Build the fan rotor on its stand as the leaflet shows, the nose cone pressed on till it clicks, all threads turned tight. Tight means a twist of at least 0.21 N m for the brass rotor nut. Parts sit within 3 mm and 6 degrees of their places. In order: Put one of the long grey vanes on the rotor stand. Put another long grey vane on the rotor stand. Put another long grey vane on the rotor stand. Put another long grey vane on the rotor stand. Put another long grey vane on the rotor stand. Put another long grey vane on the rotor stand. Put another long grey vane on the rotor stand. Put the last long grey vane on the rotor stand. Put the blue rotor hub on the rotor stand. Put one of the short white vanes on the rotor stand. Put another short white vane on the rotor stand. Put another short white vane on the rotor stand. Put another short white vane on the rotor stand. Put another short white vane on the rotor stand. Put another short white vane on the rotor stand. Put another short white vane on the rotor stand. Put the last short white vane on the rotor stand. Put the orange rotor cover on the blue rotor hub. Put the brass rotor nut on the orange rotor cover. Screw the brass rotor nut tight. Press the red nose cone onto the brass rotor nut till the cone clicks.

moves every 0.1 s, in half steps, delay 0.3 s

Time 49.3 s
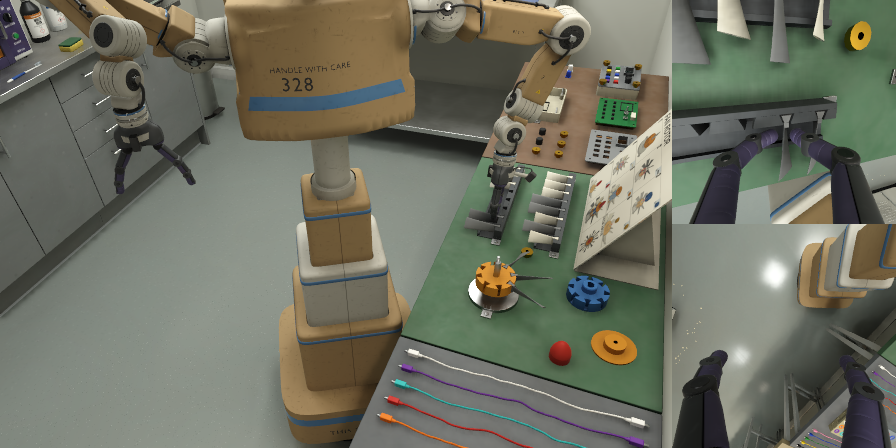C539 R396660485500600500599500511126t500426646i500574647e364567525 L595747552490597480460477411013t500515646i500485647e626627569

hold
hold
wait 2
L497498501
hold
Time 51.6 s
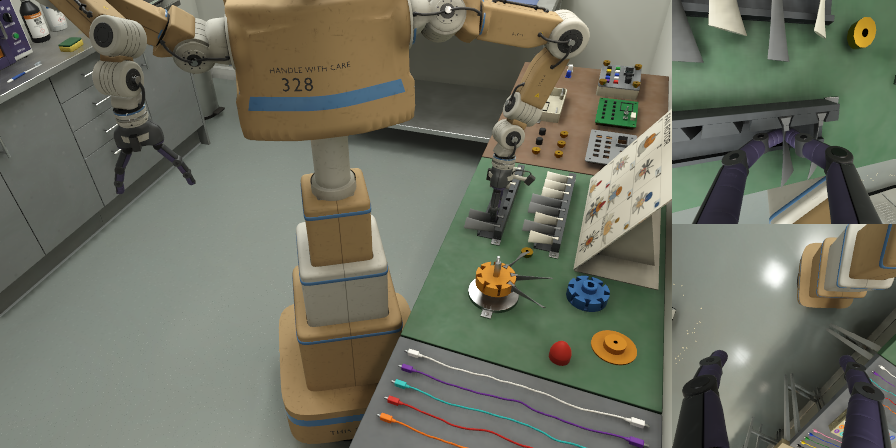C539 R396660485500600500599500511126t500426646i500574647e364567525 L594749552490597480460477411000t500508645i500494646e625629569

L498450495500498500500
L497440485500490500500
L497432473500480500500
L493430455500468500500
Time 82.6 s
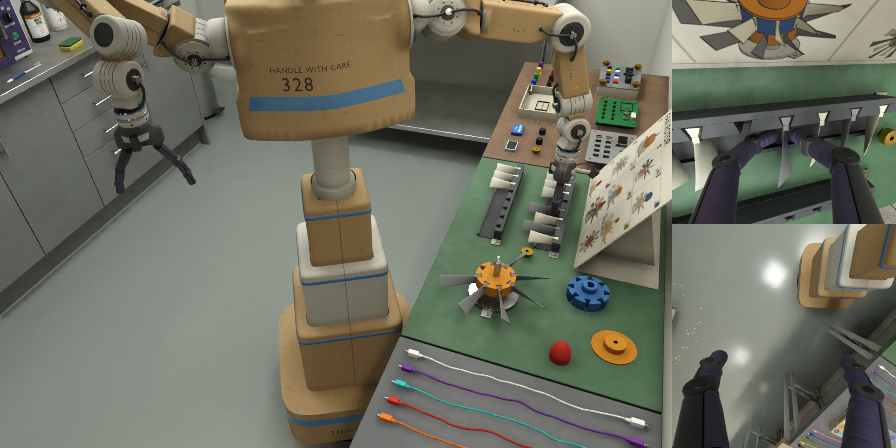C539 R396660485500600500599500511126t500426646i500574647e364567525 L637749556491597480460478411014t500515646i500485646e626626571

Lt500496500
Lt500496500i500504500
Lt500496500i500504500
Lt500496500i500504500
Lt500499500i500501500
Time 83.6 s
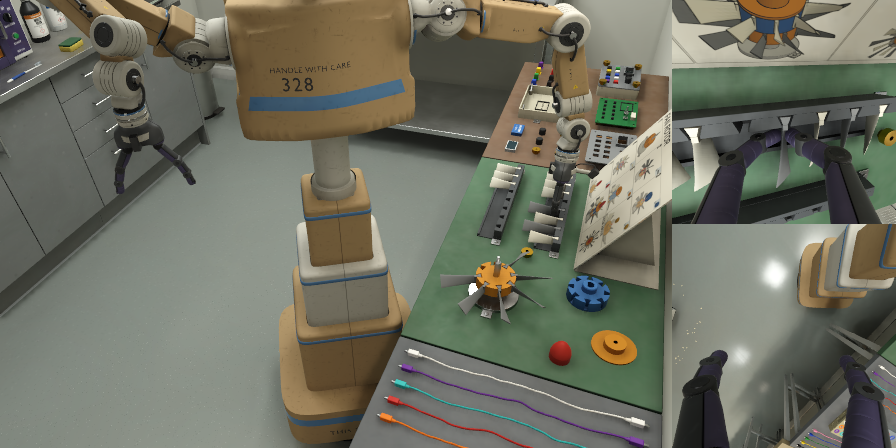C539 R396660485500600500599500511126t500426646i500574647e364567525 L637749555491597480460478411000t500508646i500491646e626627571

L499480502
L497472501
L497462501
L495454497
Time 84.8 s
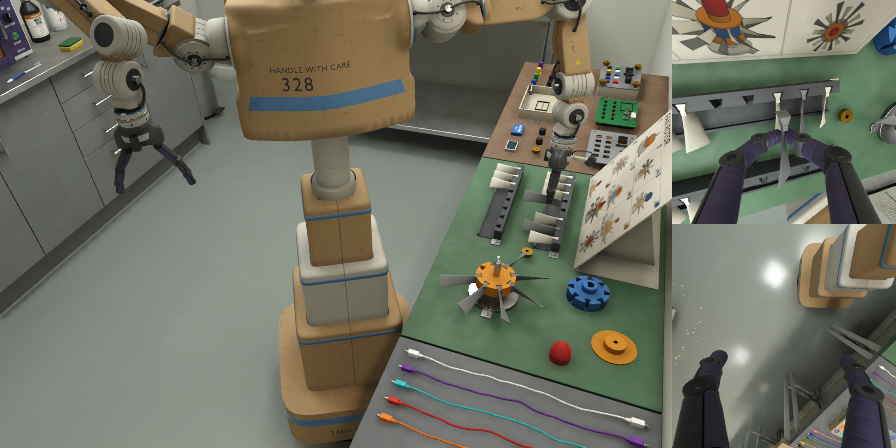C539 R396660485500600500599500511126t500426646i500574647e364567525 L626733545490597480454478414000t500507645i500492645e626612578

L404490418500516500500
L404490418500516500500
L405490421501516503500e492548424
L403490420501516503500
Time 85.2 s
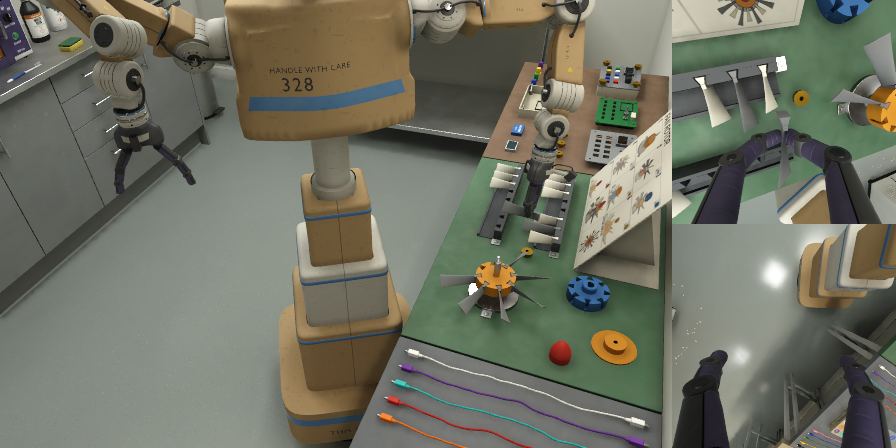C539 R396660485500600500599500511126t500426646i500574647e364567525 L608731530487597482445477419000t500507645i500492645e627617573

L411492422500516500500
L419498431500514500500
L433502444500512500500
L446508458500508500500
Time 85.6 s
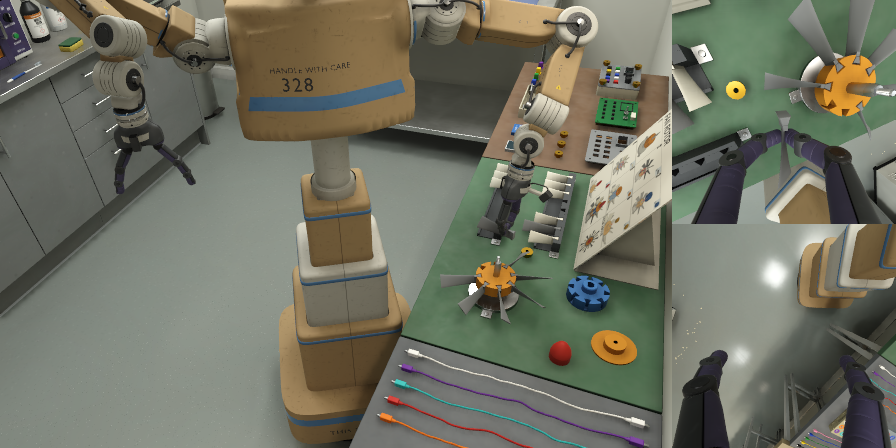C539 R396660485500600500599500511126t500426646i500574647e364567525 L588730512484597484436477427000t500507645i500492645e625627558

L464510470500506500500
L478512483
L489512491
L498508499
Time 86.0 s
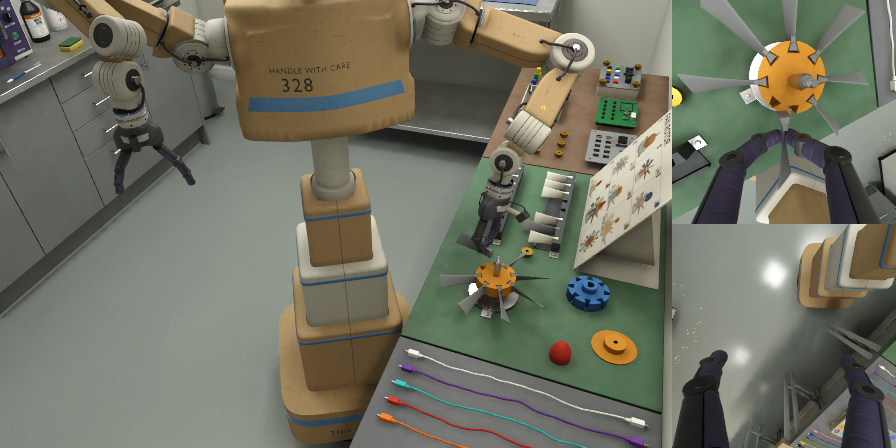C539 R396660485500600500599500511126t500426646i500574647e364567525 L572731498482597486429477433000t500507645i500492645e618636540

L501502503
L501500503
hold
hold
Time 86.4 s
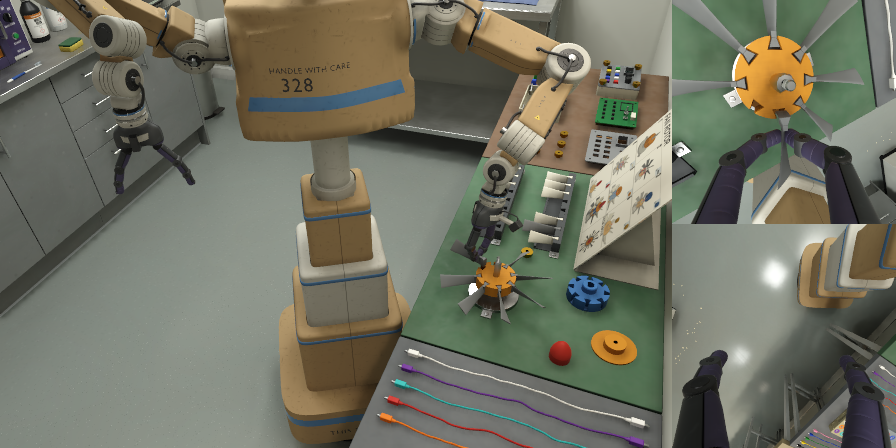C539 R396660485500600500599500511126t500426646i500574647e364567525 L570733496482597486429477434000t500507645i500492645e617637538

hold
hold
hold
L501498503
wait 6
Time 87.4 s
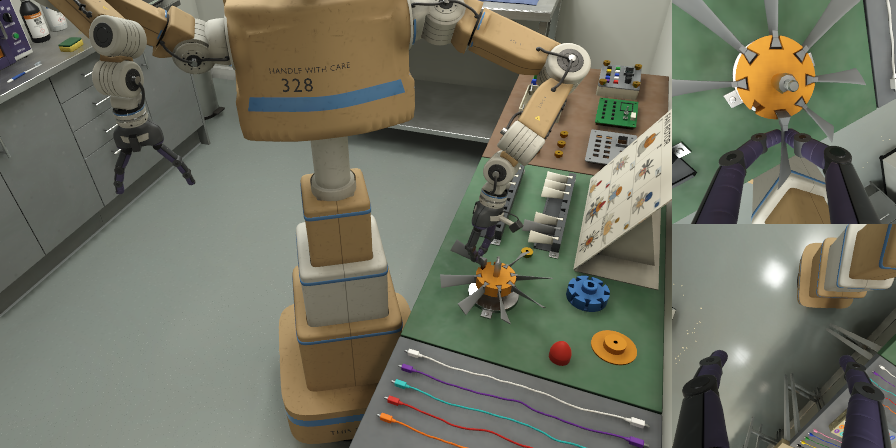C539 R396660485500600500599500511126t500426646i500574647e364567525 L570734496482597486429477434000t500507645i500492645e617637538

L498498503498500499500
L497498505497496498500
L497502505
L498506503498498499500
L499508502
L500508500
L500508500
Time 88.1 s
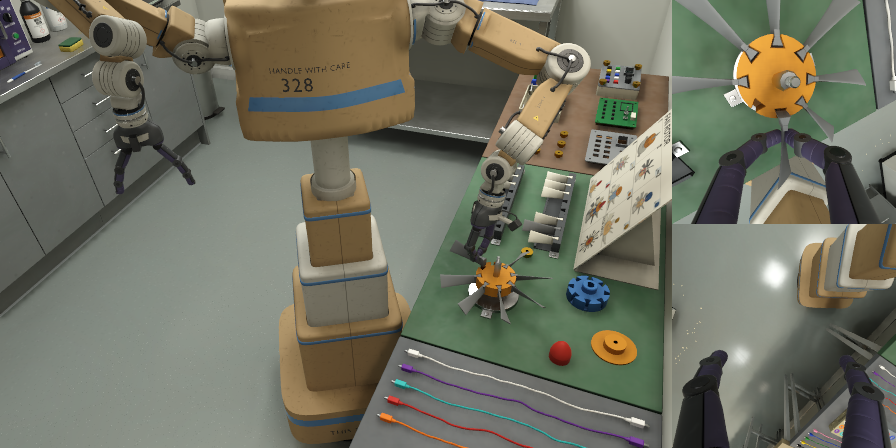C539 R396660485500600500599500511126t500426646i500574647e364567525 L570735497483597484430477433000t500507645i500492645e617638539

L502510501
L502510501
L502510501
L502508501
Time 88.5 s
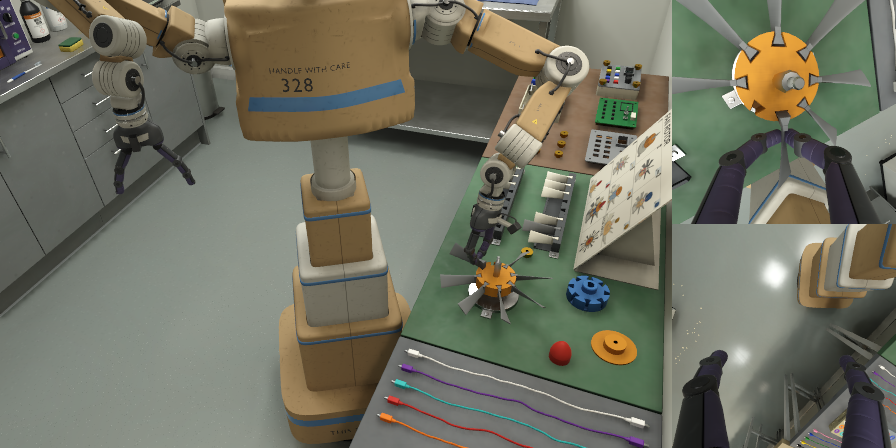C539 R396660485500600500599500511126t500426646i500574647e364567525 L570736496484597484430477433000t500507645i500492645e617639539

L502508501
L499510502
L499510502
hold
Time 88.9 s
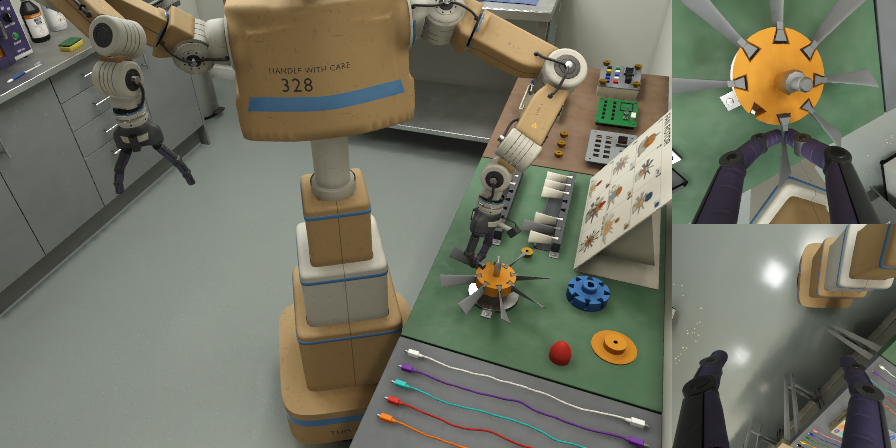C539 R396660485500600500599500511126t500426646i500574647e364567525 L570739496484597484430477433000t500507645i500492645e616640539

hold
hold
L502498501t500488494i500518491
Lt500500499i500501500
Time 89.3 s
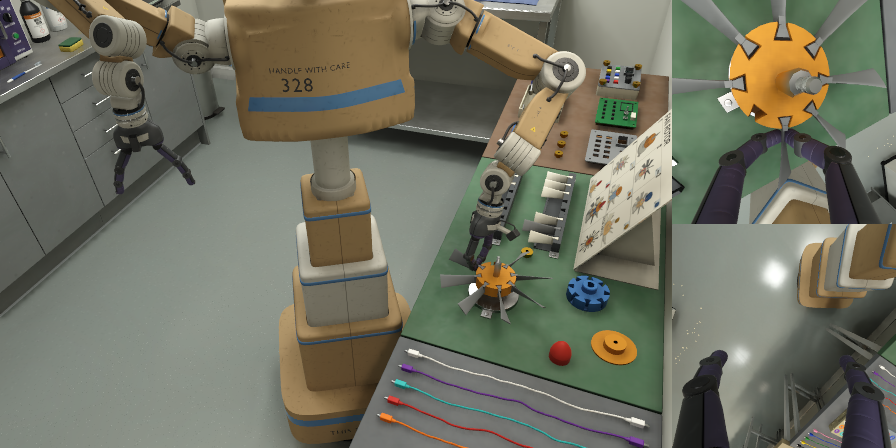C539 R396660485500600500599500511126t500426646i500574647e364567525 L570741496484597484430477433000t500507645i500492645e615641538

Lt500502500i500498500
Lt500504500i500496500
hold
L499498502
Lt500502500i500498500
Lt500503501i500498501
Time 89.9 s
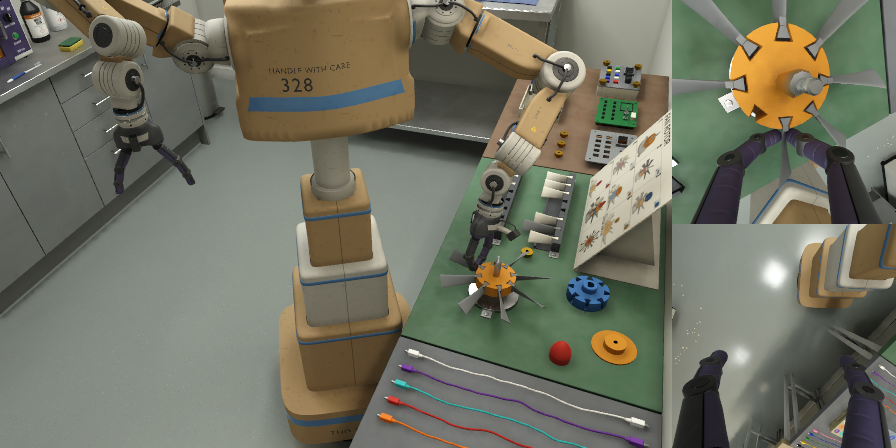C539 R396660485500600500599500511126t500426646i500574647e364567525 L570741496484597484430477433005t500511645i500489646e615641538

L500496504i500498501
L501492503t500502501
L502482504
L503470506t500501500i500499500
L508462509500498500500
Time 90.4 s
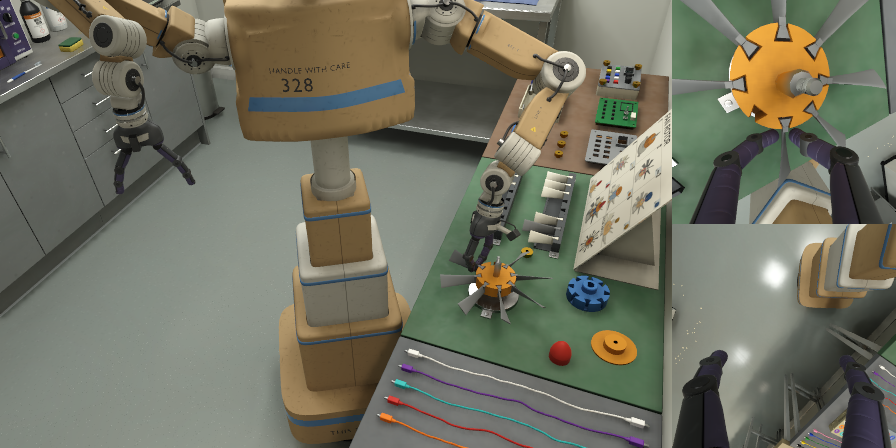C539 R396660485500600500599500511126t500426646i500574647e364567525 L570741496484597484430477433011t500514646i500486646e615641538

L517454514500496500500
L532452525500494500500
L547454536500492500500
L563462547500490500500
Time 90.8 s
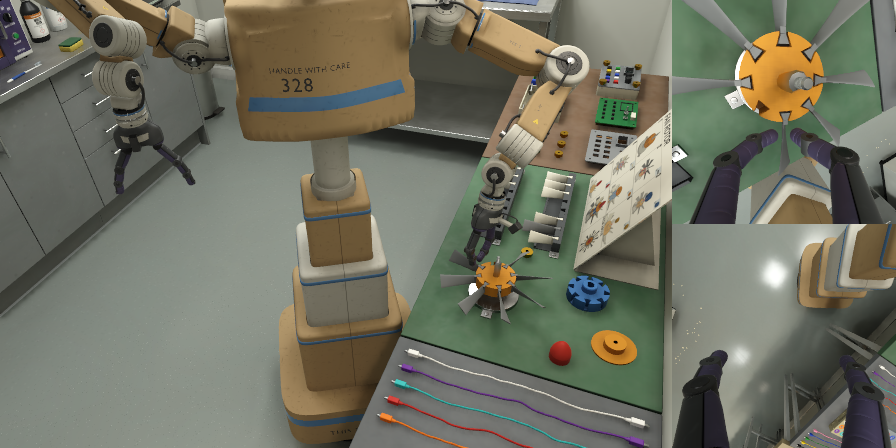C539 R396660485500600500599500511126t500426646i500574647e364567525 L571736497484597484430477432013t500515646i500485646e617638540

L578474558502486501500
L590486565502484501500
L597494569500482500500
L599504570500482500500
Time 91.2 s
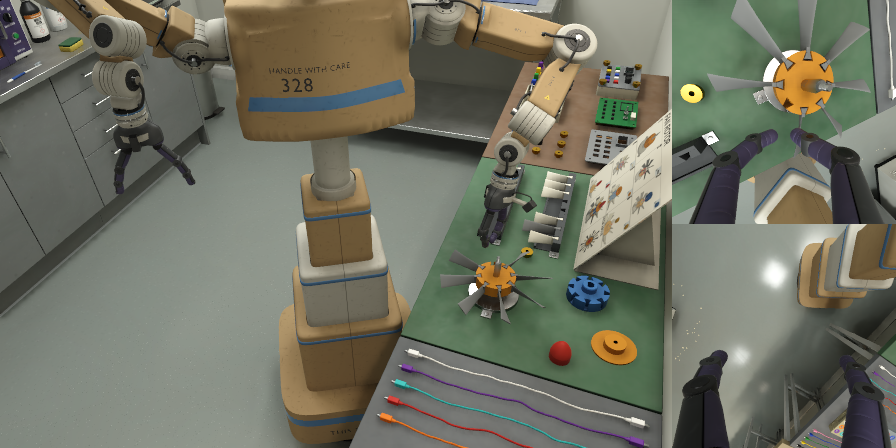C539 R396660485500600500599500511126t500426646i500574647e364567525 L583726506485597482435477427014t500515646i500485646e625627556

L598512571500482500500
L596522570500482500500
L590530565500484500500
L579538556500486500500
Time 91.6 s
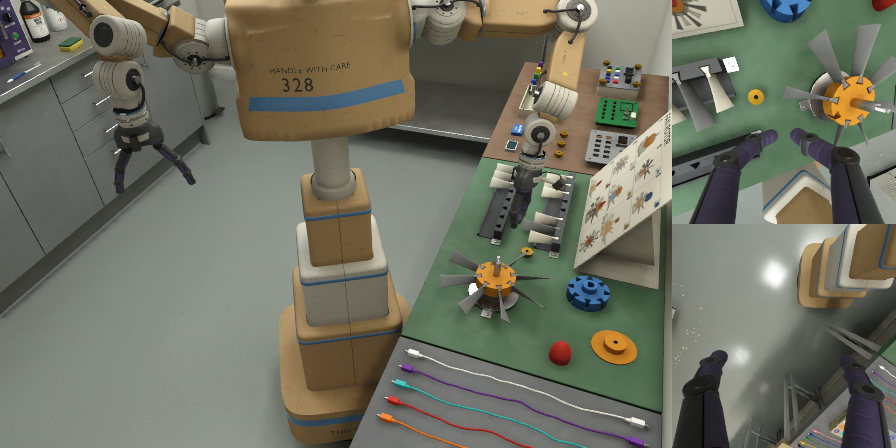C539 R396660485500600500599500511126t500426646i500574647e364567525 L604726521487597481446477419014t500515646i500485646e627617572

L564546545499488497500
L549548535499490497500
L533546523500494500500
L516540512500496500500
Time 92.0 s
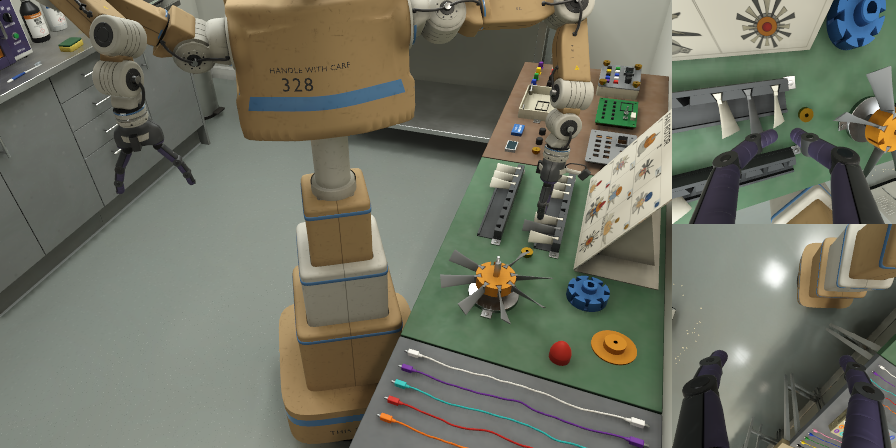C539 R396660485500600500599500511126t500426646i500574647e364567525 L622734533489597480455477414014t500515646i500485646e627617574

L504534500
L498528496
L497522498
L497514498
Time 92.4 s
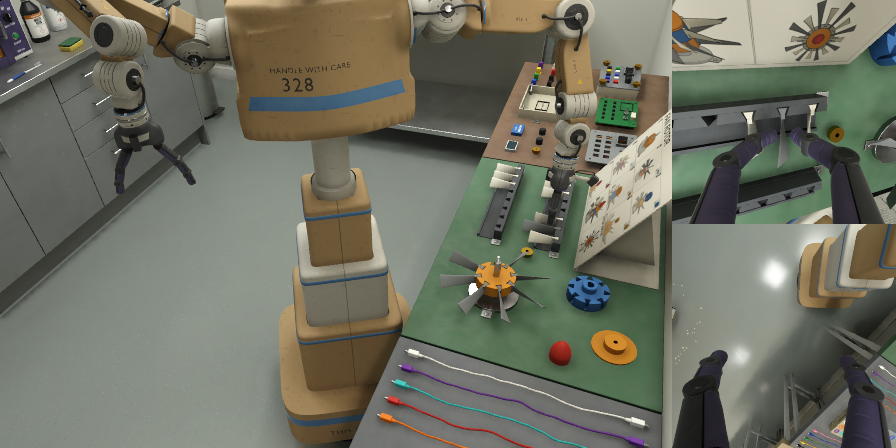C539 R396660485500600500599500511126t500426646i500574647e364567525 L629744537490597479459477412014t500515646i500485646e626624570

L496508500
L497502501
hold
hold
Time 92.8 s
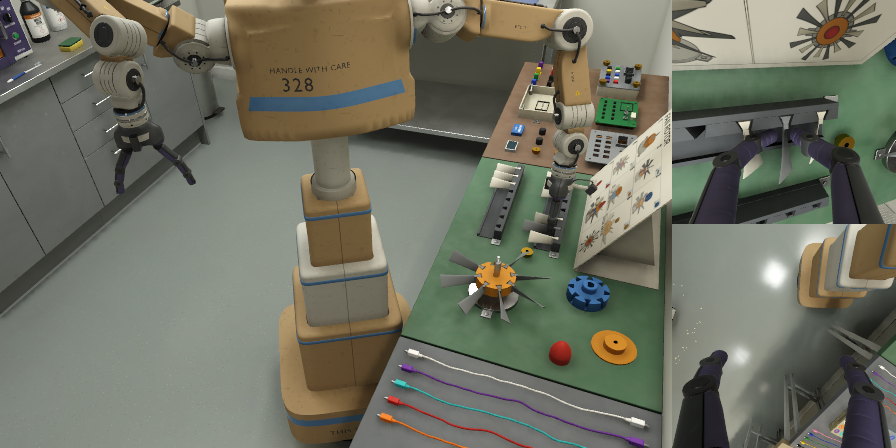C539 R396660485500600500599500511126t500426646i500574647e364567525 L629749537490597479459477412014t500515646i500485646e626627568

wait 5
Lt500495500i500504500
hold
Lt500495500i500505500
L497498501t500495500i500505500
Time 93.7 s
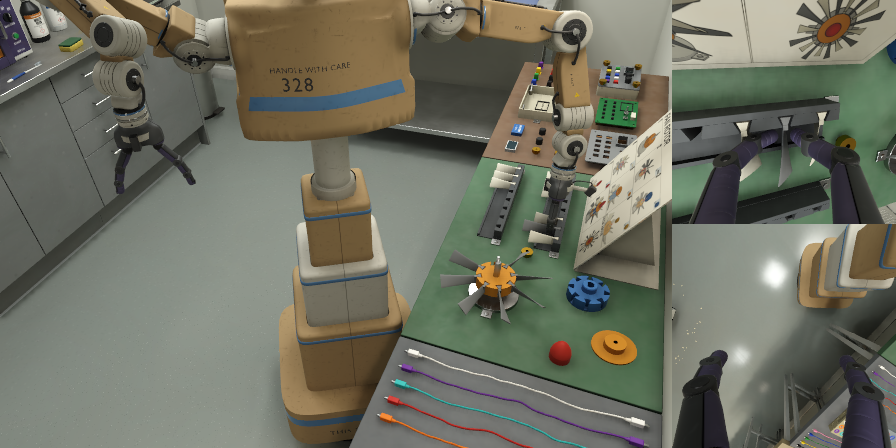C539 R396660485500600500599500511126t500426646i500574647e364567525 L628749536490597479459477412012t500515646i500486646e626627568

Lt500495500i500505500
Lt500499500i500501500
Lt500491495i500514493
Lt500482490i500527484
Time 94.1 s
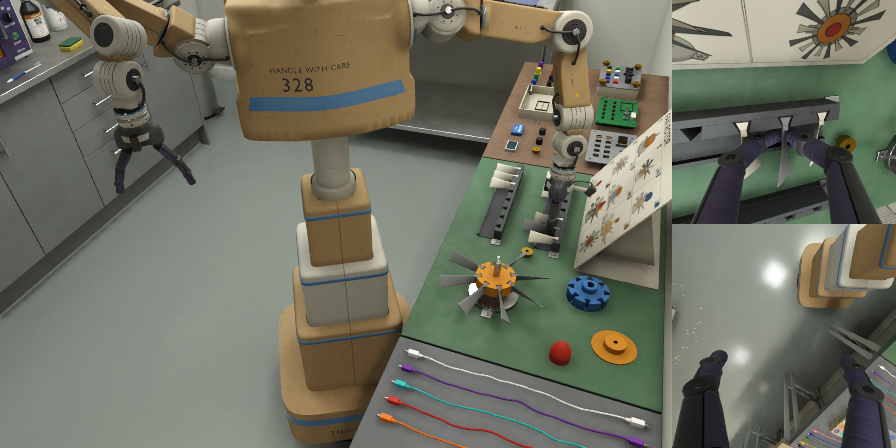C539 R396660485500600500599500511126t500426646i500574647e364567525 L628749536490597479459477412002t500509646i500490647e626627568

Lt500476485i500535477
hold
L499494502
L499490502
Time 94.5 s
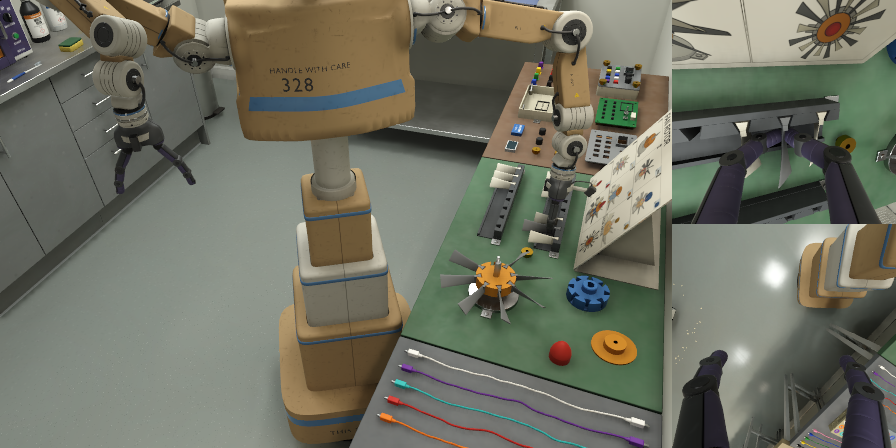C539 R396660485500600500599500511126t500426646i500574647e364567525 L628749536490597479459477412000t500507645i500492646e626627568

L499482502t500478487
L499474502
L497464501
L494456499500502500500
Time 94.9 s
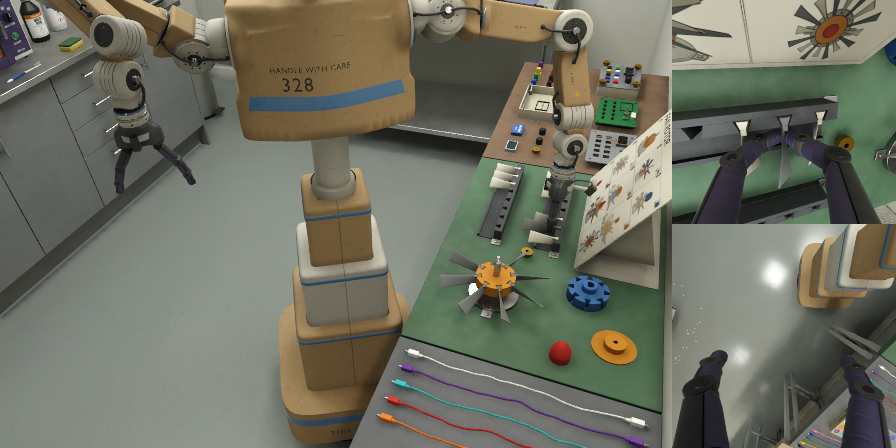C539 R396660485500600500599500511126t500426646i500574647e364567525 L628748536490597479459477412000t500507645i500492646e626626569

L484452491500510500500
L473452482500518500500
L458458469500530500500
L443468459500542500500
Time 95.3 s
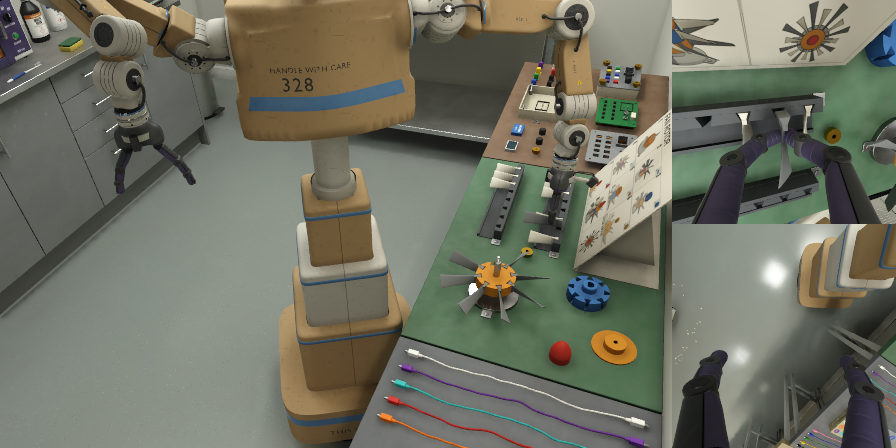C539 R396660485500600500599500511126t500426646i500574647e364567525 L628741536490597480458477412000t500507645i500492646e627621571

L426474444502552501500
L413480435502562501500
L407484429502568501500e496536434
L402486426502570501500e489538413
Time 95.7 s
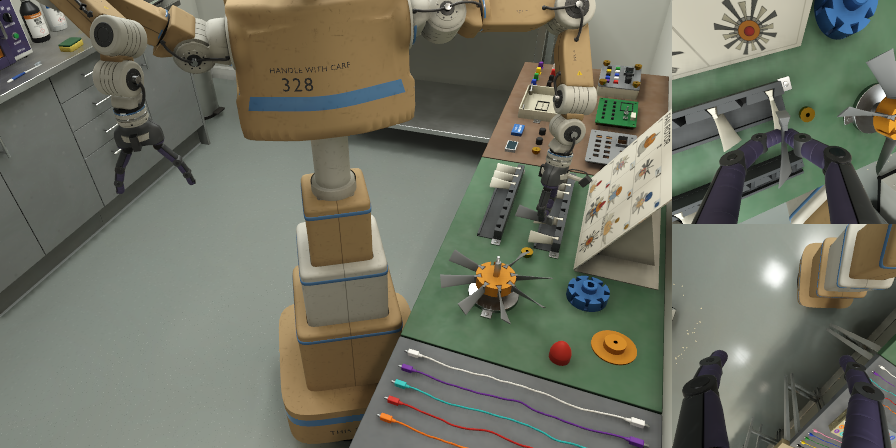C539 R396660485500600500599500511126t500426646i500574647e364567525 L615732526485597484433478429000t500507645i500492646e627619571

L409488430500566500500
L414494437502560501500
L428500448502550501500
L444506461500538500500
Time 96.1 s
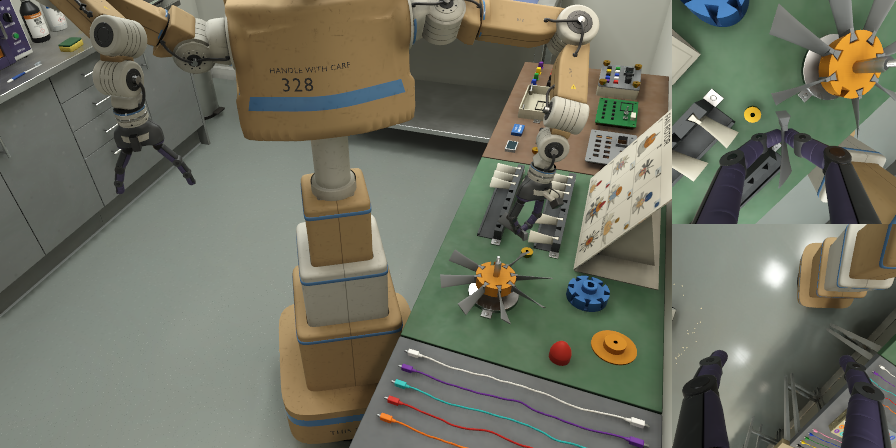C539 R396660485500600500599500511126t500426646i500574647e364567525 L595730511479597494407478471000t500507645i500492646e625627555

L460510473500528500500
L477512484500516500500
L488510493500508500500
L496508500
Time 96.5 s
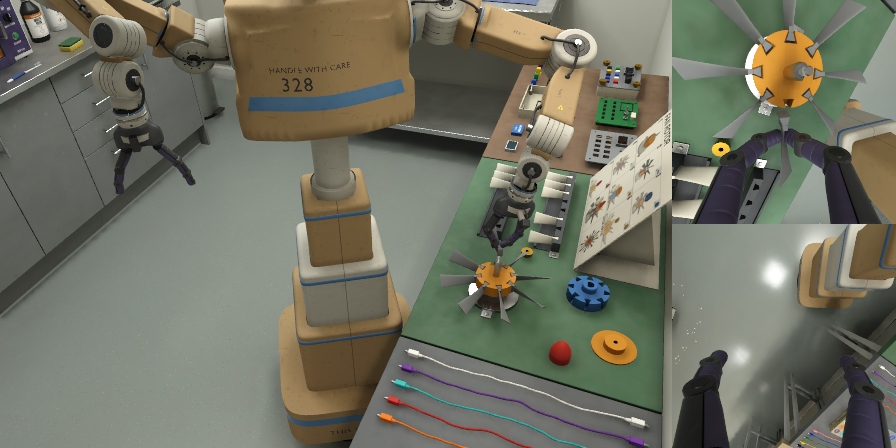C539 R396660485500600500599500511126t500426646i500574647e364567525 L583731501478597502403478501000t500507645i500492646e619632540

L499504502
hold
hold
hold
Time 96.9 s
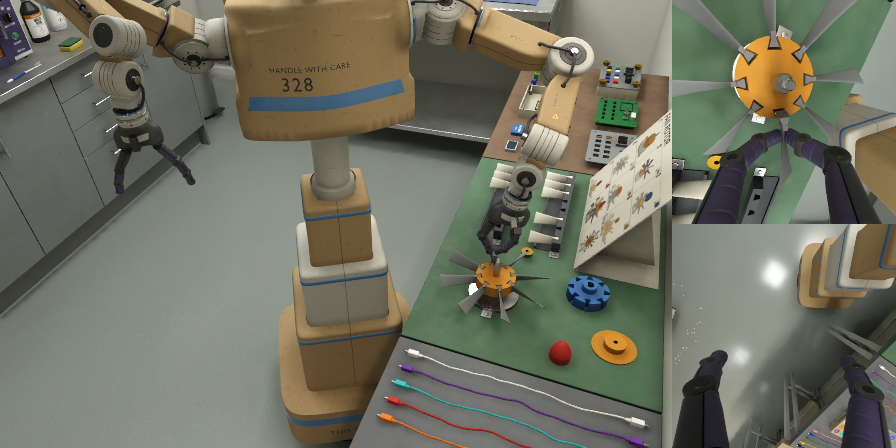C539 R396660485500600500599500511126t500426646i500574647e364567525 L581733500478597503403478504000t500507645i500492646e618634537

hold
L501498503
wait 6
L500498504
L500498504497500501500
L500502504
L499506502
L499508502
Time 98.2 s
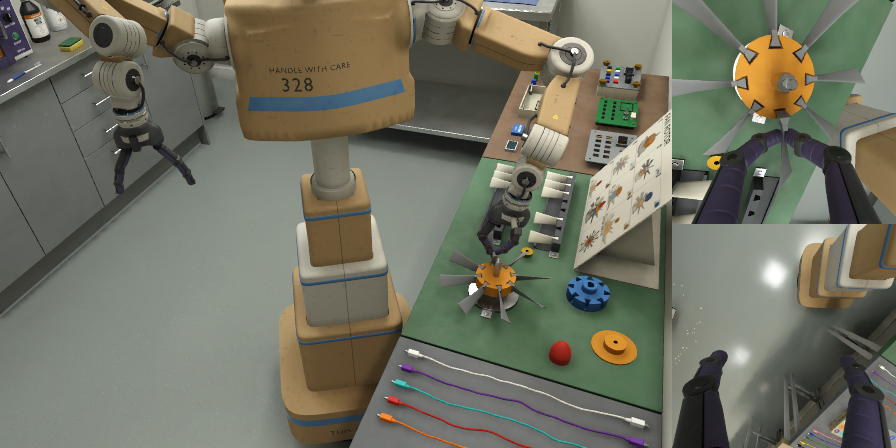C539 R396660485500600500599500511126t500426646i500574647e364567525 L581734500478597502403478504000t500507645i500492646e618634538

L498508499
L498508499
L500508500
L499508502
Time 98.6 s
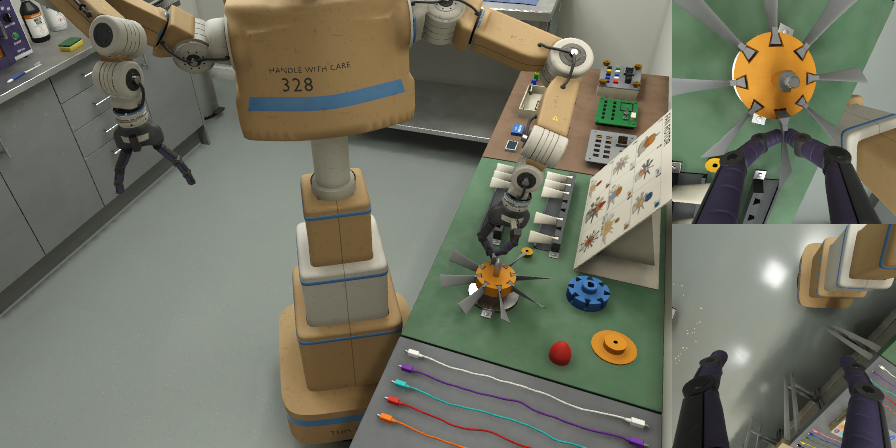C539 R396660485500600500599500511126t500426646i500574647e364567525 L581735500477597501403477504000t500507645i500492646e618635538

L499510502
L499510502
L499508502
L499508502
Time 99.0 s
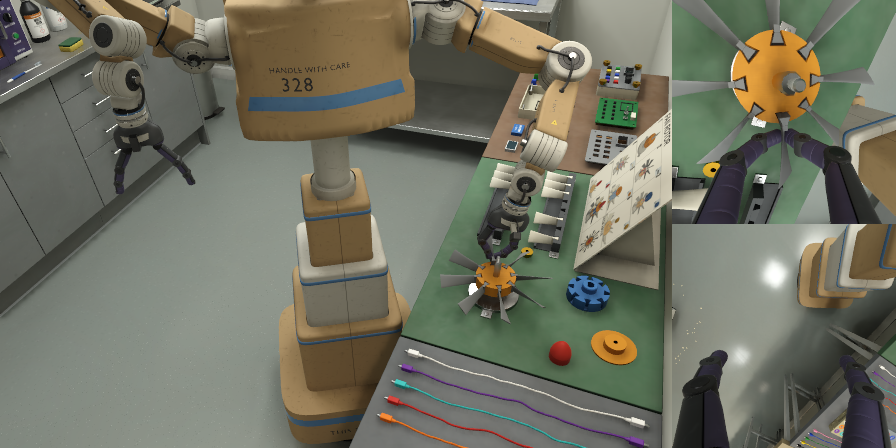C539 R396660485500600500599500511126t500426646i500574647e364567525 L581738500477597501403477504000t500507645i500492646e617636537

L502508501
hold
L499500502
L499498502
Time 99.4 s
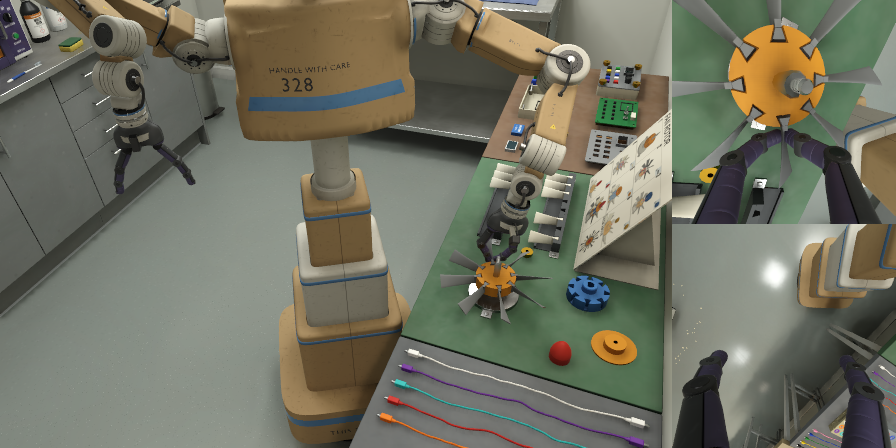C539 R396660485500600500599500511126t500426646i500574647e364567525 L581740500477597502403477504000t500507645i500492646e616637537

hold
Lt500483491i500527484
Lt500494498i500510496
Lt500501500i500499500
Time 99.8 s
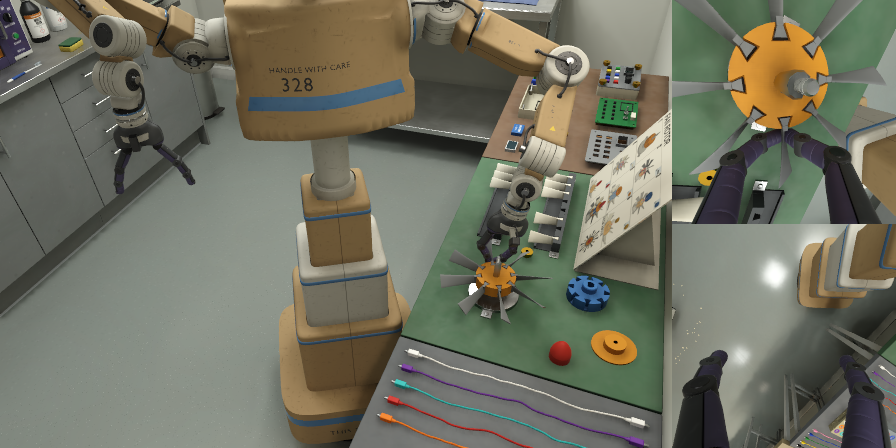C539 R396660485500600500599500511126t500426646i500574647e364567525 L581741500477597501403477504000t500507645i500492646e616638537

Lt500503500i500497500
Lt500504499i500496499
Li500497500
Lt500502500
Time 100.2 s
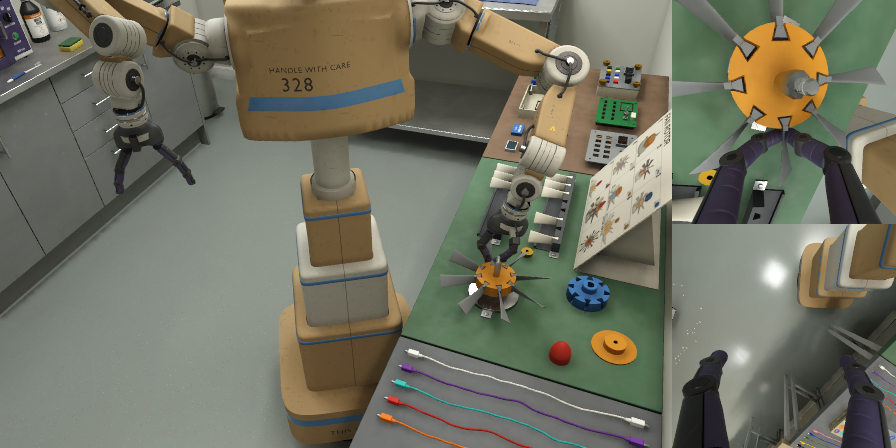C539 R396660485500600500599500511126t500426646i500574647e364567525 L581741500477597501403477504002t500509646i500490646e616638537

Lt500503501i500498501
hold
L501494503i500498500
L502488501t500502500
L504476500500498500500i500499500
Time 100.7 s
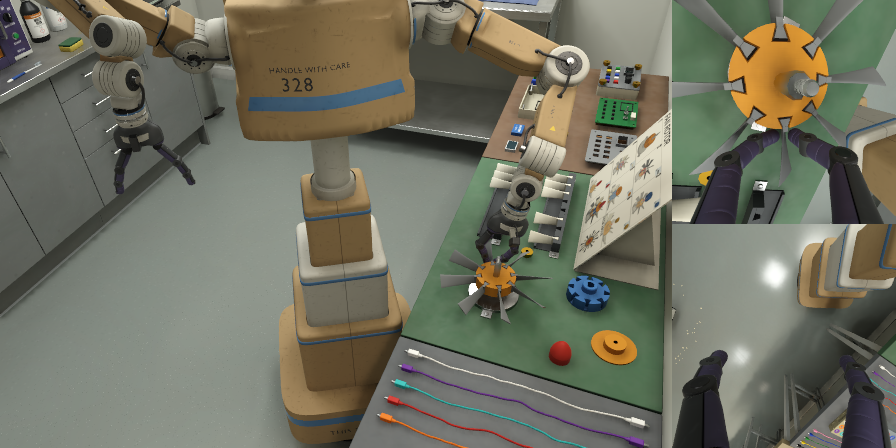C539 R396660485500600500599500511126t500426646i500574647e364567525 L581741500477597501403477504010t500513646i500487646e616638537

L506464501500496500500t500506500i500494500
L509456500500486500500t500518500i500482500
L515450497503474499500
L524452495505458498500
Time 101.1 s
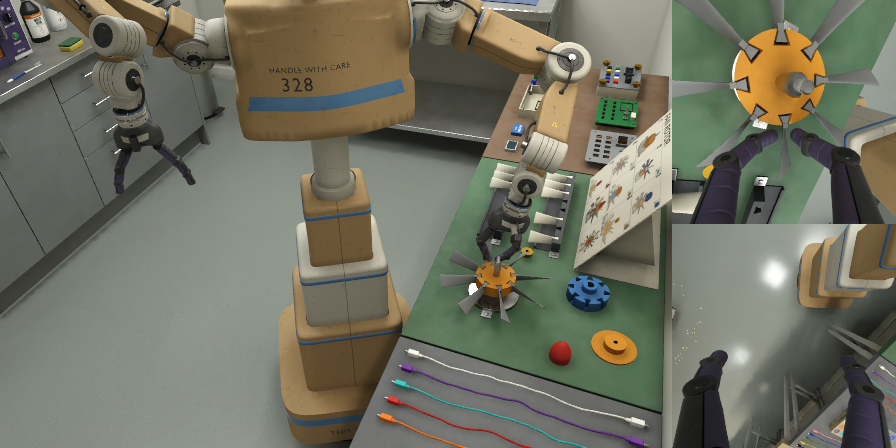C539 R396660485500600500599500511126t500426646i500574647e364567525 L582737500477597501403477503015t500517646i500485646e618635538

L530460492505444498500
L536470488506428497500
L543480485508414498500
L547490483510406499500
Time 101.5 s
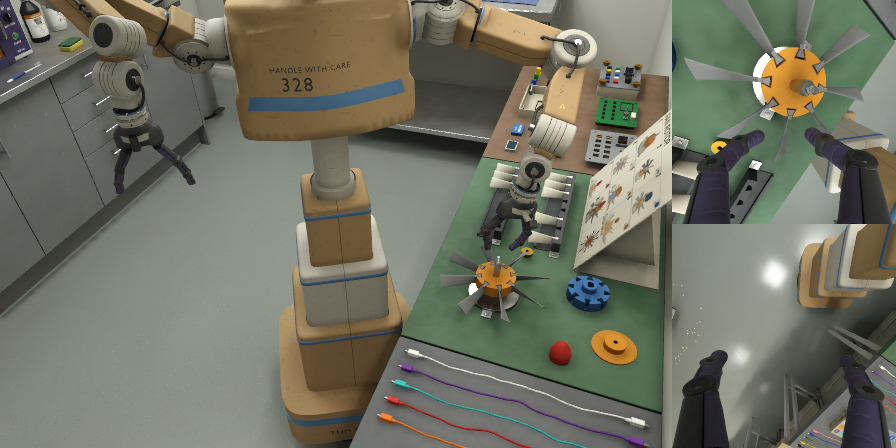C539 R396660485500600500599500511126t500426646i500574647e364567525 L587727498479598497406479473048t500533646i500468646e621630543

L548494484509404500500
L548496481508404502500
L550498480510402503500e500496500
L549498482509402505500
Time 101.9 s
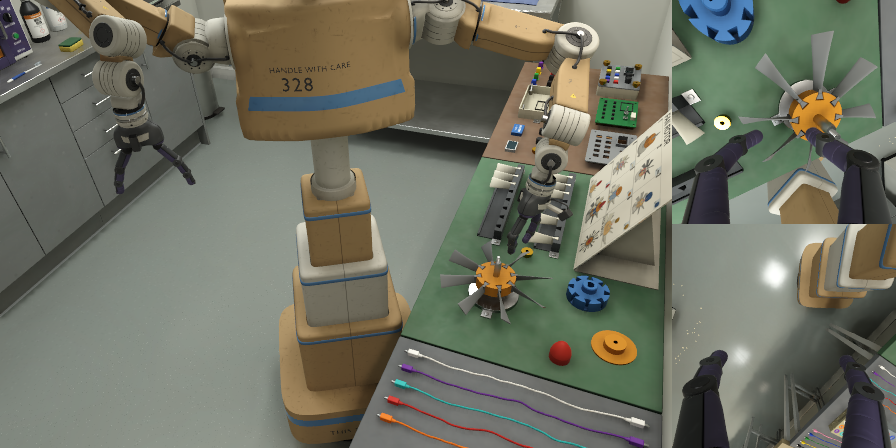C539 R396660485500600500599500511126t500426646i500574647e364567525 L596725495483598492437483424049t500533646i500468646e622629545

L549498482506400506500
L549498482505402507500
L549500482504402509500
L549506482501400510500
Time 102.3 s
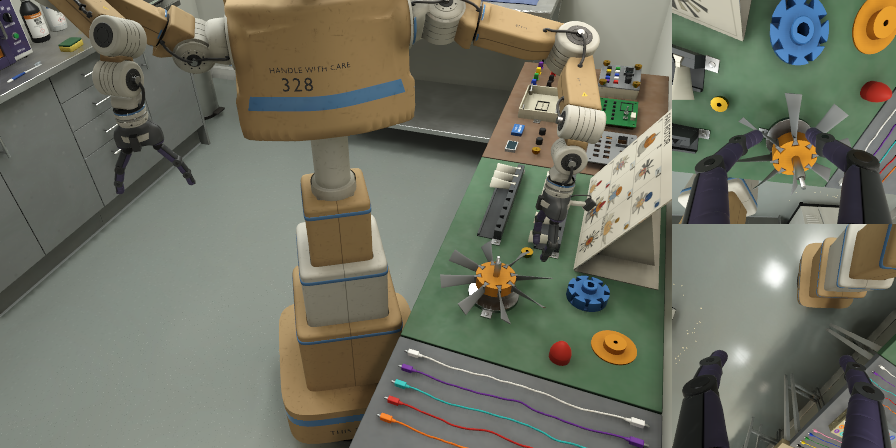C539 R396660485500600500599500511126t500426646i500574647e364567525 L607725490488598487506488401049t500533646i500468646e622629546

L549512482500400509500
L548514481498402508500
L547520483495404509500
L544528483493408508500
